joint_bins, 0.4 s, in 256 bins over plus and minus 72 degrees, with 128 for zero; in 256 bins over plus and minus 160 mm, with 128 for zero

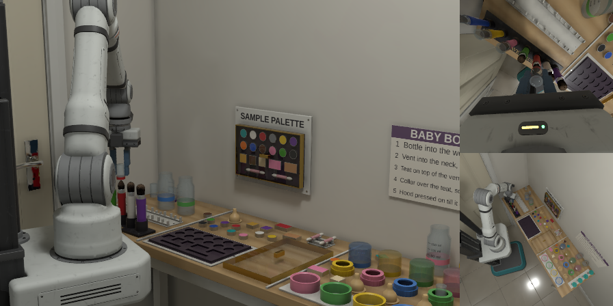R joints -60 20 115 0 45 3, 287 398 162, 0 0 -100, 84 -55 0, 24. Torso joints 527. Base. Camera -371 -1378 613, 48 85 -21, 87 -50 0

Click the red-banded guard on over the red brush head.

128 133 131 128 121 128 38 128 128 128 128
